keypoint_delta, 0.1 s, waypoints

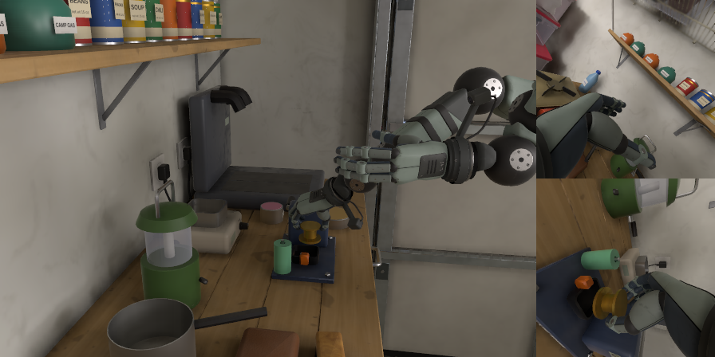R 97 430 952, 4 86 50, -98 -5 17, 41, tips 12 12 104, 18 66 105, 3 65 105, -10 60 102. L 135 156 633, -75 -7 66, 66 -11 74, 81, tips 13 10 103, 18 -89 104, 3 -89 105, -11 -90 102. Camera 1392, 0 31 95, 100 0 0

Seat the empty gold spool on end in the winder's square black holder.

R496509508484499503512500498t500510499i500493499m500497499r500500500 L500500500500500500500500500
